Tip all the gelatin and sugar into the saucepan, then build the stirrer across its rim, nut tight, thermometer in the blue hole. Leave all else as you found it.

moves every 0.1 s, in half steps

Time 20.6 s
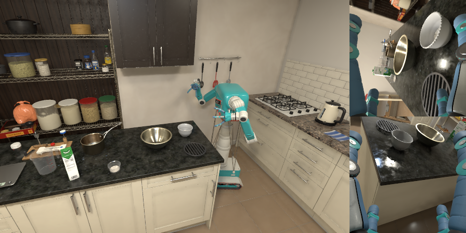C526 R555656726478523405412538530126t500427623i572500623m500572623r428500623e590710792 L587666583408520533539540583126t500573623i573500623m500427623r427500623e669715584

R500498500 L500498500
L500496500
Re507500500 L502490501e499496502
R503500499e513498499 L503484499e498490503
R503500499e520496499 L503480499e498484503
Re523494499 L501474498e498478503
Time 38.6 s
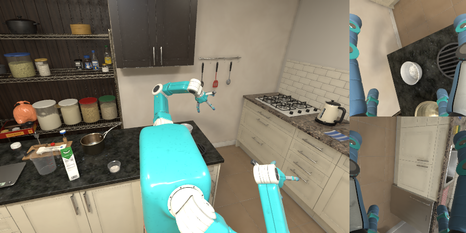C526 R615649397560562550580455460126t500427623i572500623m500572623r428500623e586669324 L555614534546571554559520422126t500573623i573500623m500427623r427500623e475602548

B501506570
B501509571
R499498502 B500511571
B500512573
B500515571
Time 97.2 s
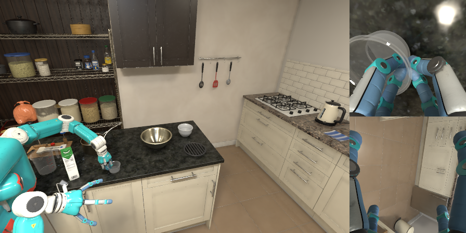C526 R430649367557563553582455465126t500427623i572500623m500572623r428500623e402669290 L393714485512599506468510406002t500507623i507500623m500492623r493500622e322645512

Lt497471476i471505477m493533471r538503456
Lt498474480i474504480m494530476r535503463
Lt499488493i488502493m498514492r518502488
Lt500501500i501500500m500499500r499500500
Lt500502500i502500500m500498500r498500500
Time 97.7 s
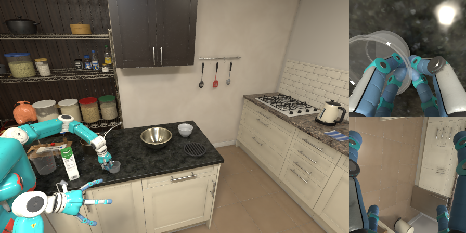C526 R430649367557563553582455465126t500427623i572500623m500572623r428500623e402669290 L393715485512599506468510406005t500509623i508500624m500491623r492500623e322645512

Lt500502500i503500500m500497500r497500500
Lt500503499i503500499m500496499r497500499
L499492502t500510499i512500499m500489500r490500500
L499482502t500520498i522500498m500479499r479500499
L499472502501498498500t500525499i527500499m500474500r474500500
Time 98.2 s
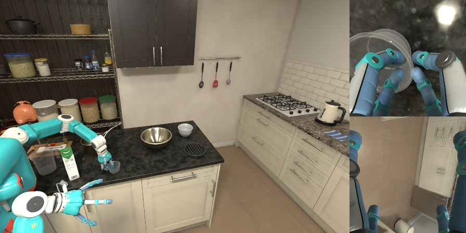C526 R430649367557563553582455465126t500427623i572500623m500572623r428500623e402669290 L393714485512599506468510406019t500516623i515500623m500484623r486500623e322644512

L491462506504494498500t500526500i528500500m500473500r472500500
L479452513505488496500t500525501i527500501m500473501r472500501
L463450526511474495500t500523500i525500500m500475500r474500500
L448452540517460492500t500515500i517500500m500483500
L438456552522450489500t500508500
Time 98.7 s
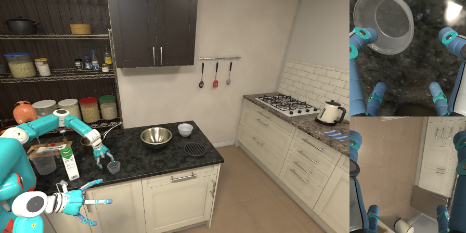C526 R430649367557563553582455465126t500427623i572500623m500572623r428500623e402669290 L386701491515597518488520403100t500557623i556500623m500443623r444500623e315635515

L432460560525444485500
L428462562526442486500r499500500
L430462563526440486500
L432462565527440485500
L430464563526440486500
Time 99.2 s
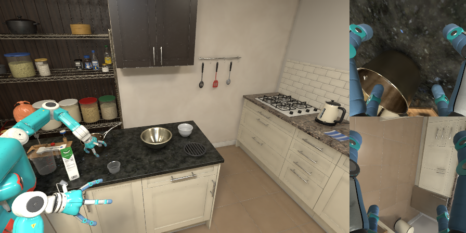C526 R430649367557563553582455465126t500427623i572500623m500572623r428500623e402669290 L368692507510588546538539416106t500560623i559500623m500440623r440500623e300623516

L428464562526440486500
L429464561526440486500
L426466558525438488500
L423468556522438489500
L420472557522438489500
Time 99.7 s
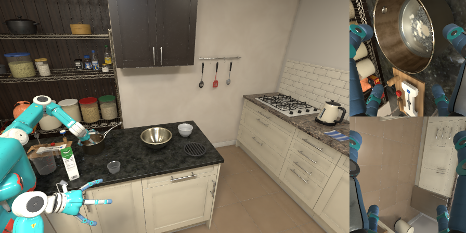C526 R430649367557563553582455465126t500427623i572500623m500572623r428500623e402669290 L345681526484573566582547468106t500560623i559500623m500440623r440500623e292612514

L418472556522438489500
L418472553521438490500
L418474553521438490500
L419474554521438490500
L419472554521440490500
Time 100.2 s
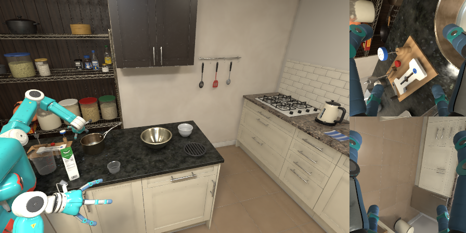C526 R430649367557563553582455465126t500427623i572500623m500572623r428500623e402669290 L321674541451562561587539530106t500560623i559500623m500440623r440500623e286602510

L428476548520448492500
L442480538516456494500
L461486524511470495500
L478490514505486496500
L491494506501494498500
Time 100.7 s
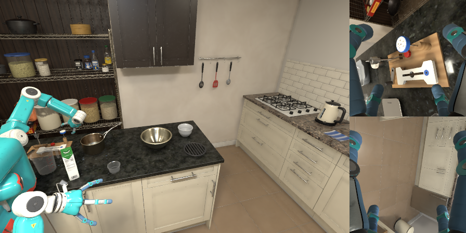C526 R430649367557563553582455465126t500427623i572500623m500572623r428500623e402669290 L307669550435559549572528563106t500560623i559500623m500440623r440500623e283597508

hold
hold
hold
hold
R498494499 L498496499
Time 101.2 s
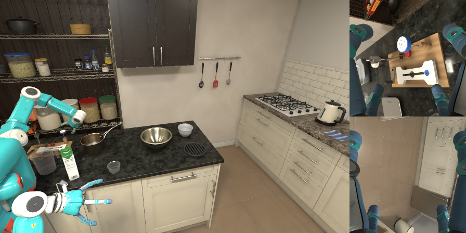C526 R430649367557563553582455465126t500427623i572500623m500572623r428500623e402669290 L307669550435559548572528564106t500560623i559500623m500440623r440500623e283598508

R498482499e495496511 L498484499e500484500
R498466499e490486518 L498466499e503464499
R498456499e492474519 L498454499e506452499
R498454499e494472520 L498454499e505450496
R500458500e494476520 L500458500e506456499
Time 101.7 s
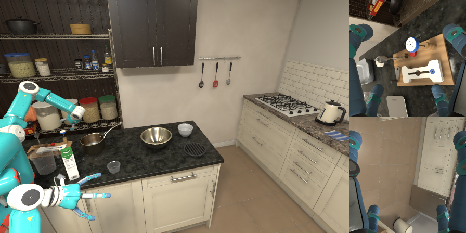C526 R429642367557562553582455465126t500427623i572500623m500572623r428500623e401664294 L307661549435559548572528564106t500560623i559500623m500440623r440500623e284588507

R499470502e487484515 L499470502e506466502
R497486501e488498514 Le504482501
R498496499e494504508
L498498499
hold
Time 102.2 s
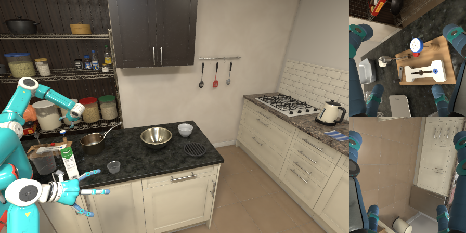C526 R429637367557563553582455465126t500427623i572500623m500572623r428500623e399662297 L307657550435559548572528564106t500560623i559500623m500440623r440500623e285583507

hold
B500500502
B497500512
B492500530
R493494500 L492498497 B489500546
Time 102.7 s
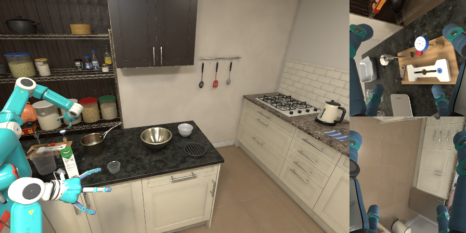C526 R429637371555563556584455468126t500427623i572500623m500572623r428500623e400662300 L300657549433558545569528567106t500560623i559500623m500440623r440500623e278583505

R490494500 L488496497 B487502555
B487503555
B490504552
L502500501 B494504539
L502498501
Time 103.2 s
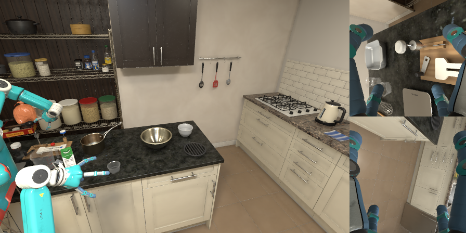C526 R421637386545562564587455482126t500427623i572500623m500572623r428500623e405662312 L265657541427559534558528577106t500560623i559500623m500440623r440500623e252582495

hold
R502498497 L504498501
R498496496
hold
hold
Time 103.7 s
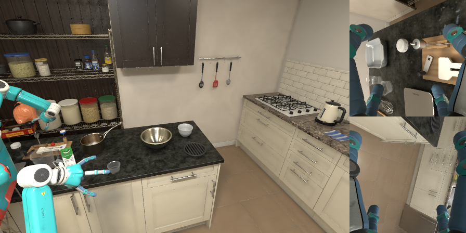C526 R420637387545562564588455483126t500427623i572500623m500572623r428500623e405662313 L263657541426559534557528577106t500560623i559500623m500440623r440500623e250583495

hold
hold
hold
L497502498499500497500t500497500i498500500m500502500r503500500 B500500500
L498510499497498493500t500494500i490500500m500510500r505500500
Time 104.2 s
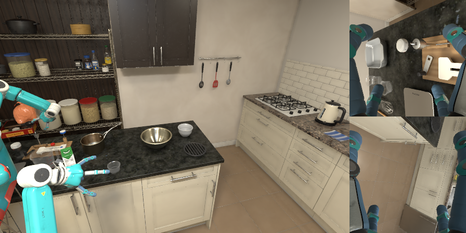C526 R421637387545563564588455483126t500427623i572500623m500572623r428500623e405662313 L263657541427559533557527577106t500559623i559500623m500441623r441500623e250583494

L499528497493496485500r505500500
L501546496490494476500i495500500m500505500r506500500
L499562494485490465500i497500500m500503500r506500500
L496572492482488459500t500499500m500502500
L497574491483488457500t500498500
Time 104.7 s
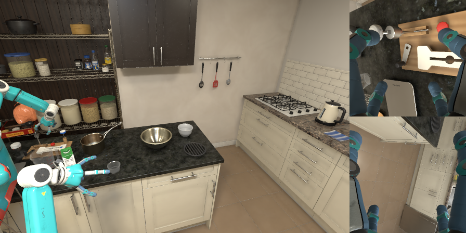C526 R421637387545563564588455483126t500427623i572500623m500572623r428500623e405662313 L263670540440576523558522579092t500554623i551500623m500449623r448500623e250583494

L500572490483488457500t500496500
L502566489485488458500t500497500i495500500m500505500r505500500
L505558486488490458500t500492500i487500499m500513499r514500499
L506552485489490459500t500498500i497500500m500503500r503500500
L503548485490488462500i504500500m500496500r496500500
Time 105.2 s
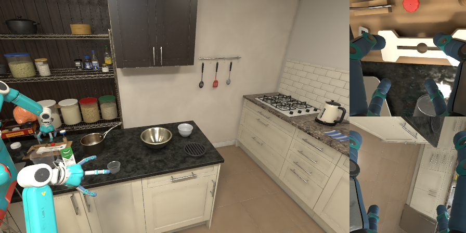C526 R421637387545563564588455483126t500427623i572500623m500572623r428500623e405662313 L265690536477597506555508583076t500547623i542500623m500458623r458500623e248584494

L503540488490490464500t500502500
L505532489493492471500
L505520493498496482500
L501508496498498492500
hold
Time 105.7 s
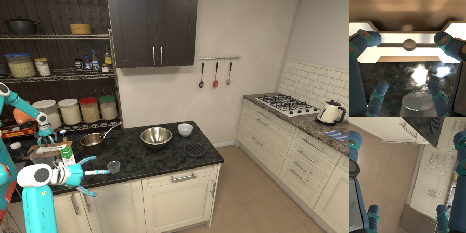C526 R421637387545563564588455483126t500427623i572500623m500572623r428500623e405662313 L266699534499600500551500586085t500549623i549500623m500451623r451500623e247587495

hold
L500498500
hold
hold
hold
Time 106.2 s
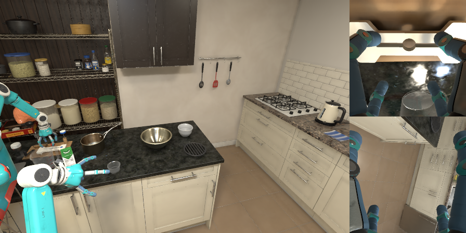C526 R421637387545563564588455483126t500427623i572500623m500572623r428500623e405662313 L266699534499600500551500586085t500549623i549500623m500451623r451500623e247587495

L498502499t500495500i495500500m500505500r506500500
L498506499501500498500
L499516502t500495500i495500500m500505500
L501526503t500497500i495500500m500505500r505500500
L501530503t500490498i485500498m500515498r515500498
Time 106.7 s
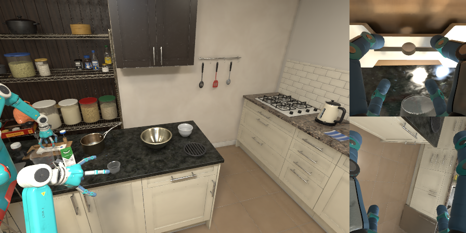C526 R421637387545562564588455483126t500427623i572500623m500572623r428500623e405662313 L266703534500600500551500586074t500544623i544500623m500456623r456500623e247590497

L501532503t500497500i495500500m500505500r505500500
L501530503501500498500t500502500i502500500m500498500r497500500
L500528500t500505501r493500501
L498522499
L498516499
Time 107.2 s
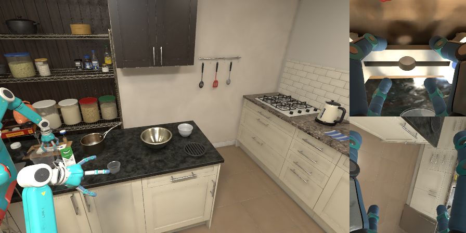C526 R421637387545563564588455483126t500427623i572500623m500572623r428500623e405662313 L267711535500600501551499586071t500543623i542500623m500458623r458500623e247597499

L498510499
L499504502
hold
hold
hold
